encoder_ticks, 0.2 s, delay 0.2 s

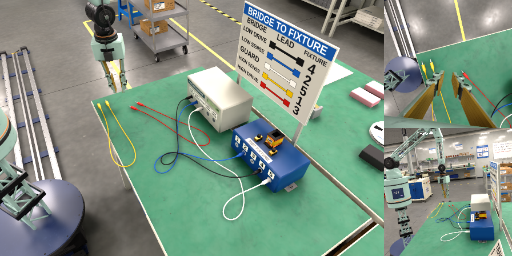R joints -63 53 128 -4 -2 -58, 296 521 111, 0 1 -100, 82 58 1, 28. Torso joints 321. Base. Camera 1057 -214 841, -32 63 -71, 89 46 1
1333,2655,3506,1997,2021,1391,28,321,0,0,2048

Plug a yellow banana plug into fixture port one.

1256,2670,3603,2058,1921,1169,28,321,0,0,2048
